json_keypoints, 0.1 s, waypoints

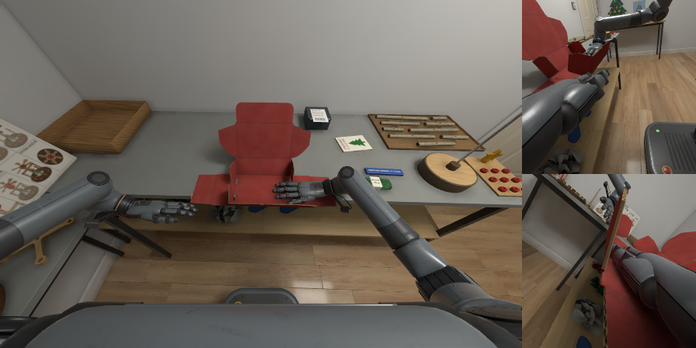R 483 -140 730, 3 41 -91, 7 91 42, 28, tips 59 103 74, 33 143 97, 6 153 101, -22 144 97. L 339 311 796, -40 -34 -85, -43 89 -16, 28, tips 57 -103 74, 33 -143 96, 6 -152 102, -22 -145 97. Base. Head 0 52. Camera 123 0 1370, 62 0 -78, 0 -100 0
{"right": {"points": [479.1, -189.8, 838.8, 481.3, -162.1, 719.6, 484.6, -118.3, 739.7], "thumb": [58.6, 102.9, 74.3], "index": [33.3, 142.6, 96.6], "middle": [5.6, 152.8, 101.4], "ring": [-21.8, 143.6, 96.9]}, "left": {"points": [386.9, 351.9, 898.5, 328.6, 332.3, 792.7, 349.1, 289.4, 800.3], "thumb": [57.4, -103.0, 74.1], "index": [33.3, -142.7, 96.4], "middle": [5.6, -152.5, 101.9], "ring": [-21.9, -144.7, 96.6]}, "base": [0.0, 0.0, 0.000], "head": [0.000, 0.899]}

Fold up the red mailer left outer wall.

{"right": {"points": [478.5, -184.4, 827.4, 478.4, -158.5, 709.0, 480.9, -127.2, 720.6], "thumb": [58.4, 103.0, 74.3], "index": [32.3, 133.8, 104.3], "middle": [5.6, 139.2, 114.1], "ring": [-20.8, 138.9, 103.3]}, "left": {"points": [348.3, 356.2, 878.4, 335.5, 351.2, 756.8, 348.4, 305.8, 766.9], "thumb": [57.5, -102.9, 74.1], "index": [33.4, -141.6, 97.6], "middle": [5.6, -152.6, 101.7], "ring": [-22.0, -144.2, 97.0]}, "base": [-0.1, 0.0, 0.000], "head": [-0.001, 0.897]}
